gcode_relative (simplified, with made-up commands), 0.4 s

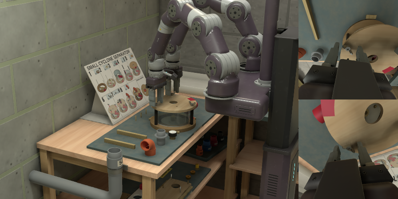R 430 -169 141, 0 0 -100, 27 96 0, 49. L 431 -4 140, -1 0 -100, -16 -99 0, 49. Base. Camera -494 1801 876, 44 -83 -34, -88 -47 0

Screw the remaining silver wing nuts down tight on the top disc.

T1 G91 G1 X-0.2 Y-0.2 Z-0.2 A0.0 B0.1 C-0.1 S0.0
T2 G91 G1 X-0.5 Y-0.2 Z0.0 A0.0 B0.1 C0.1 S0.0
